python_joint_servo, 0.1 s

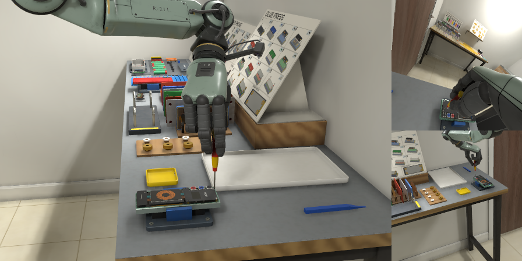R joints 7 44 39 -37 -107 124, 641 -208 134, -4 -12 -99, -68 -72 12, 1, tips 21 44 149, 31 66 151, 8 63 149, -13 50 71. Torso joints 824. Base. Camera 245 -787 425, 49 80 -35, 85 -52 0
arm.servo_j([0.119, 0.767, 0.689, -0.654, -1.862, 2.165])
arm.gripper.move(0.001)
arm.move_thumb(0.021, 0.044, 0.149)
arm.move_index(0.031, 0.066, 0.151)
arm.move_middle(0.008, 0.063, 0.149)
arm.move_ring(-0.013, 0.050, 0.071)
torso.move(0.824)
base.move(0.000, 0.000, 0.000)

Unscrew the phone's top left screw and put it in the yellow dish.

arm.servo_j([0.119, 0.766, 0.692, -0.654, -1.862, 2.164])
arm.gripper.move(0.000)
arm.move_thumb(0.022, 0.049, 0.147)
arm.move_index(0.030, 0.062, 0.149)
arm.move_ring(-0.013, 0.050, 0.072)
